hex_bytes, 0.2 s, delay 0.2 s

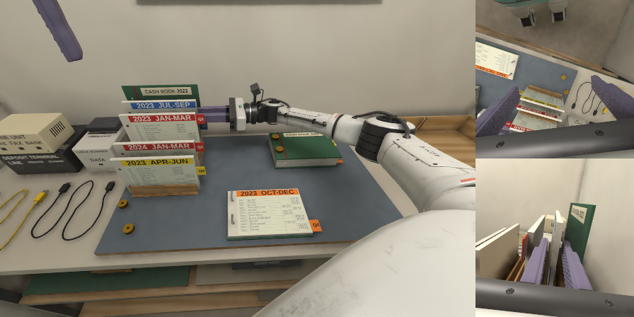R -144 301 518, -100 0 -5, -5 0 100, 26. L -202 36 145, 0 100 0, -87 0 -50, 128. Base. Head -30 43. Camera 493, 0 69 73, 100 0 0

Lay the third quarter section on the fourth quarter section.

7FE803804800800800FFF800800800800800800000800800800800800
